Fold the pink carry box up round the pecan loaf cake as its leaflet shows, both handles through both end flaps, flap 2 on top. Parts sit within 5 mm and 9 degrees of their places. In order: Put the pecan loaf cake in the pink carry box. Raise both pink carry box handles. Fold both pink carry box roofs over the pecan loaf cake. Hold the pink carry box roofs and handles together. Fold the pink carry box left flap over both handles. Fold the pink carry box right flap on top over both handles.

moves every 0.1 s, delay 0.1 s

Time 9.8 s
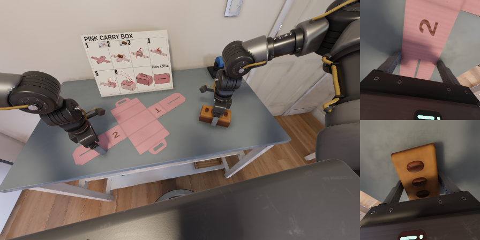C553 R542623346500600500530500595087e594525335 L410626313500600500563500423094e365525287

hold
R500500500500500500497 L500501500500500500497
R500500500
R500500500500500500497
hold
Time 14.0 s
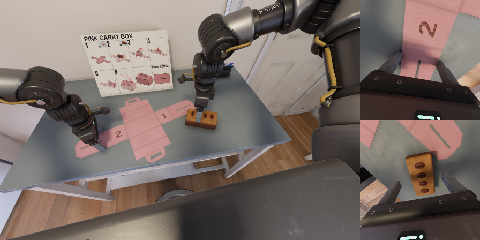C553 R523606342500600500519500598104e578512336 L411626317500600500545500411091e367525289

R509502500e508499498
hold
hold
R500500500
R500503500500501500500
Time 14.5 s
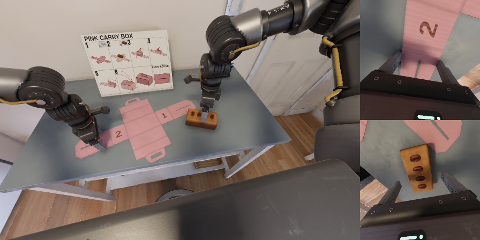C553 R525607342500600500520500598104e581512335 L411626317500600500546500411091e367525289

R498512500
R497524499
R498534499499501500500
R499536500500501500497
R500530500
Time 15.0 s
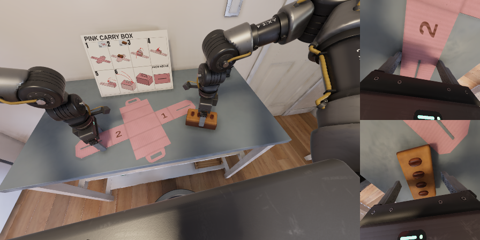C553 R525618342501600499521500598103e579520339 L411626317500600500546500411091e367525289

R500520500
R500509500500500501497
hold
R500500500500500500497
hold
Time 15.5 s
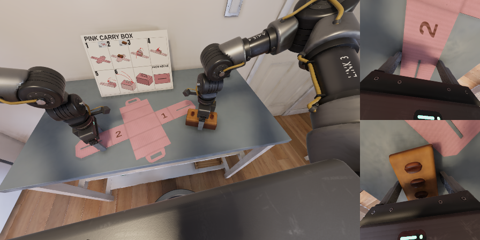C553 R524623342500600500521500598095e578524340 L411626317500600500546500411091e367525289

R500500500500500500497
hold
R500500500500500500497
hold
R500500500500500500497
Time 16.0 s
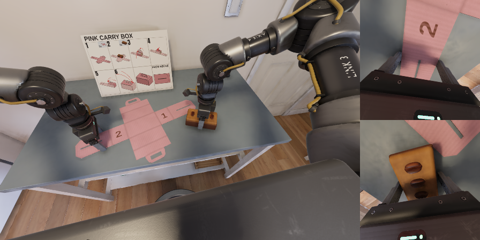C553 R524623342500600500521500598089e578525340 L411626317500600500546500411091e367525289

hold
R501499500500500500497
hold
R500500500500500500497
hold
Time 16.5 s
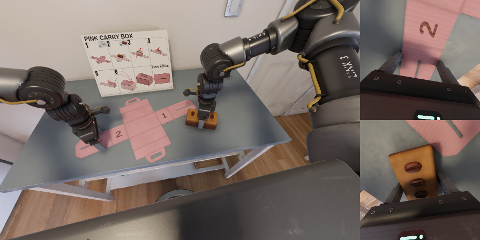C553 R525623342500600500521500598080e578524340 L411626317500600500546500411091e367525289

R500500500500500500497
hold
R500499500500500500497
R500500500
R500500500500500500497
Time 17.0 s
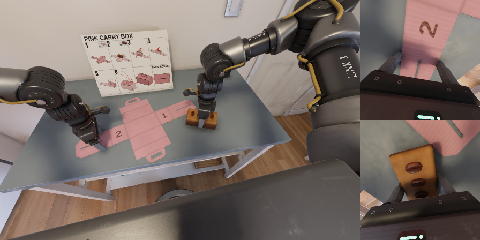C553 R524623342500600500521500598074e578524340 L411626317500600500546500411091e367525289

hold
R500500499500500500497
hold
R500500500500500500497
R500500500
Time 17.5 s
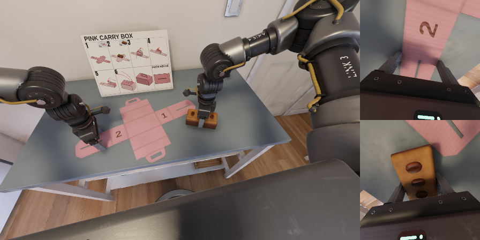C553 R524623342500600500521500598070e578524340 L411626317500600500546500411091e367525289

hold
R500500500500500500497
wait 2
R500496500500500500497 L498500499
R498492500 L496500497
R489484499 L497499497501501500500
R477478496500498500500e479480497 L499499499501502499500
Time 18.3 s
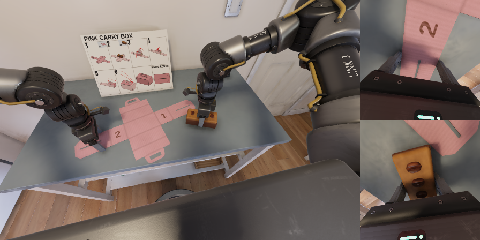C553 R523621342500600500521500598066e577523339 L410626316500600500546500411091e366525288

R458477494500494500500 L501500502500505499500
R443482492500491500500 L501500505500507500500
R434490491500489500500 L502500507500509500500
R431495491500488500500 L503500510500510500500
R432498491500487500500 L504500512500510500500
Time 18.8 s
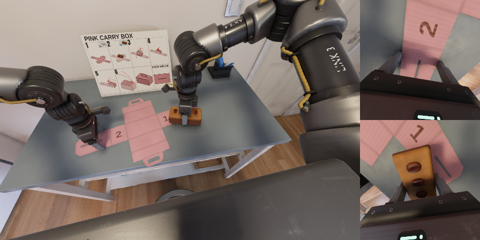C553 R498614339500600500508500600066e553518339 L411626319501600500535500406091e367525289

R432500490500487501500 L504500514500511500500
R432503490500487501500 L505500515500511500500
R435506491500488501500e437507482 L505501516500511500500
R446508493501491500500 L505501515501510500500
R461508495501495500500 L504500512501508500500
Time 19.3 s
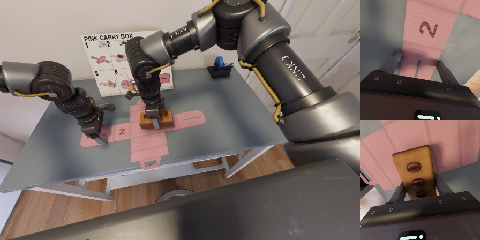C553 R467616335500600499488501599066e523521333 L414626326501600500518500402091e372526293

R480505497 L503500507
R492502499
R500500501500500501500
hold
hold
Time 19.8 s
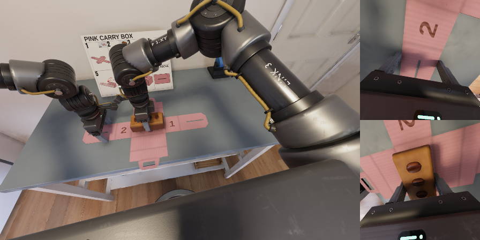C553 R462618335500600500486500599066e518523331 L414626328501600500515500401091e373526294

R496507499
R493514500500499500500 L500500499500500500513
R494515500
R497510501500500500534
R500505500
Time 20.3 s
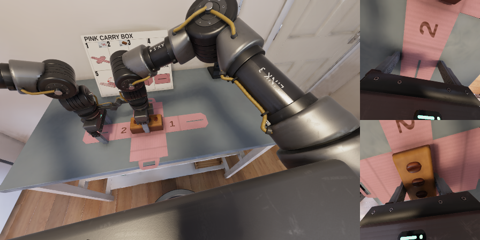C553 R460623335500600499485501599066e516526331 L414626328501600500515500401104e373526294

hold
hold
hold
hold
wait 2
R500484500 L500491500
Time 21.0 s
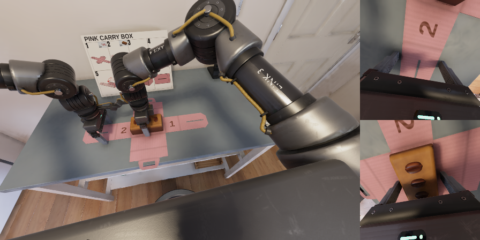C553 R460624335500600500486500599100e516527331 L414626328501600500515500401104e373526294

R501469498500498500500 L501481502500498500496
R502457490501492500500 L507471513500487500500e511480501
R504459477500483500500 L515469526500474501500
R506468465500470500500 L525472542500463500500
R509481456500459500500 L531480553500458500500
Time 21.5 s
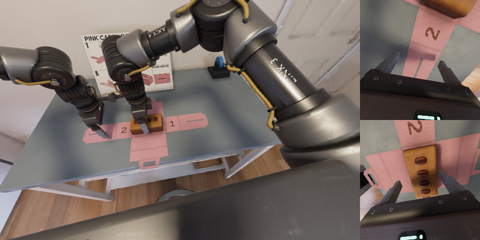C553 R461608330500600500472500596100e519514328 L418616334500600501535500406100e380519297

R509494450500453500500 L535490559499455500500
R509503448499452500500 L537496559500455500500
R509511448499451499500 L540502558500454500500
R509518450500451499500e483497488 L541507556501455500500e569522532
R507526454500451500500e478504489 L544515552500455501500
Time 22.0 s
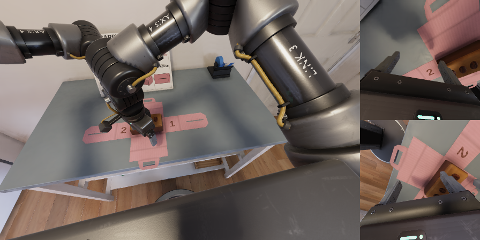C553 R464608307500600500413500550100e515508323 L435612361501600499589499454100e407526313

R507532461499454500500 L544521546501456501500
R505532473499461500500 L540523533501463501500e568531514
R503528485499471500500 L531522521501472500500
R501517494500483500500 L517514509501485500500
hold
